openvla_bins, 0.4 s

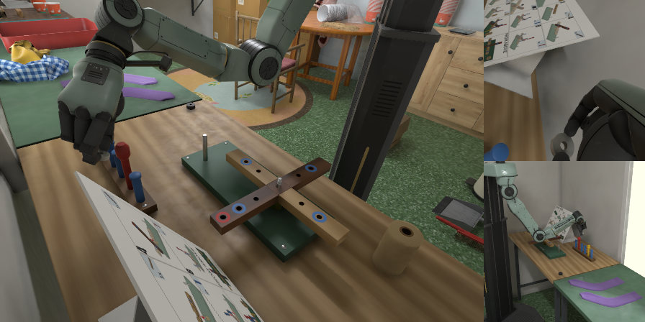R -258 -7 496, -28 88 39, 11 43 -90, 13, tips 23 33 129, 23 77 130, 8 54 76, -14 50 68. Base. Camera 448, 5 -81 -59

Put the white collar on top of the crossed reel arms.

202 126 118 121 129 125 0 128 128 128 128 128 128 128 128 128 128 128 128 128 128 128
